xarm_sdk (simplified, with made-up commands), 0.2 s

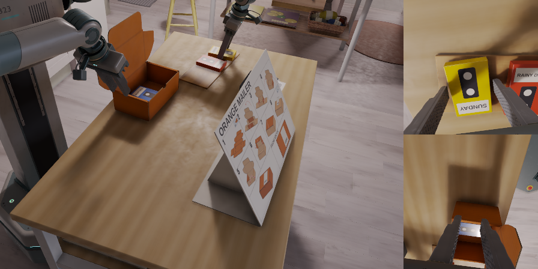R 472 52 164, -11 42 -90, -97 -25 0, 34. L 419 663 28, -23 -8 -97, 34 -94 0, 80. Base. Camera 1172 -490 768, -44 60 -67, 78 63 6
right.set_servo_cartesian([472.0, 52.3, 163.7, 179.9, 25.9, -75.6])
right.set_gripper_position(229)
left.set_servo_cartesian([418.9, 663.2, 28.4, -179.7, 14.1, 20.0])
left.set_gripper_position(530)
base.move(0.0, 0.0, 0.0)

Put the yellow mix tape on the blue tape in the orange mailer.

right.set_servo_cartesian([471.8, 52.4, 163.8, 179.9, 26.0, -75.6])
left.set_servo_cartesian([418.9, 662.9, 21.5, -179.8, 13.9, 20.0])
base.move(0.2, 0.0, 0.0)
